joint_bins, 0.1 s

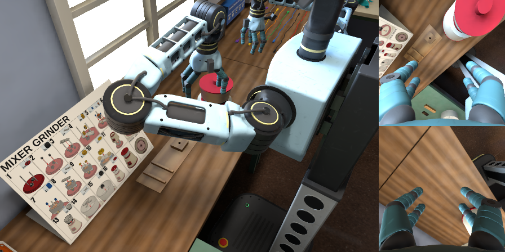R joints 134 92 -124 123 -86 99 66, 364 -379 202, 0 0 -100, -83 56 0, 69, tips 19 -43 132, 19 43 131, -19 43 131, -19 -43 131. L joints 105 42 -72 131 -64 102 -35, 292 102 299, 1 -1 -100, -63 -78 0, 89, tips 19 53 131, 19 -52 131, -19 -53 131, -19 53 131. Torso joints 668. Base. Camera -68 674 815, 42 -57 -70, -81 -58 0

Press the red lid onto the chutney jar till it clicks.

done
